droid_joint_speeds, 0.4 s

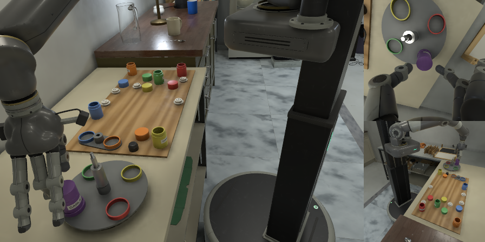R joints -47 71 45 66 -69 72 -61, 294 658 136, 0 1 -100, -71 70 1, 57, tips 0 -41 176, 30 124 158, 0 39 178, -30 121 160. Torso joints 910. Base. Camera -182 800 533, 52 -64 -56, -81 -58 -8

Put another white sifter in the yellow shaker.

[0.45, -0.42, 0.15, 0.76, 0.02, -0.17, 0.19, 0.70, 0.000, 0.017, 0.000, 0.000, 0.000, 0.000, 0.000, -0.016, 0.000, 0.000, 0.002, -0.002, 0.002, 0.000, 0.000, 0.000]
